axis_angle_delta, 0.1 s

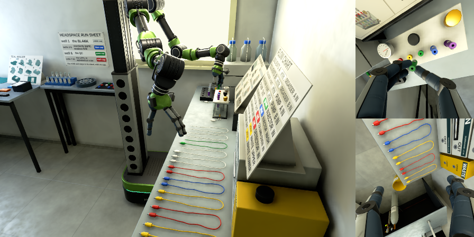R 342 -879 322, 17 -27 -95, 91 -33 26, 126, tips 0 -75 146, 12 74 147, -12 74 147. L 555 -30 198, 8 17 -98, -56 -81 -18, 7, tips 0 7 142, 12 -14 145, -12 -20 147. Base. Camera 499 -1583 757, -13 87 -47, 99 13 -3

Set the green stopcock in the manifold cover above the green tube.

right position: 0.0 0.0 0.0
left position: 0.1 -1.0 -0.1; rotation: -0.04 0.14 0.99 8.2; gripper: 0.0; thumb: 0.0 -0.7 -0.3; index: 0.0 1.0 -0.4; middle: 0.0 0.0 0.0
base: 0.0 0.0 0.0
